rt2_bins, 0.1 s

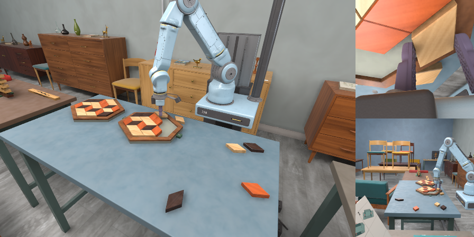R 368 -225 47, 0 0 -100, -87 -50 0, 41. Base. Camera 1046 224 469, -78 -40 -49, -47 88 2

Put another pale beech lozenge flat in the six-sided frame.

0 128 129 126 128 128 128 73 128 128 128
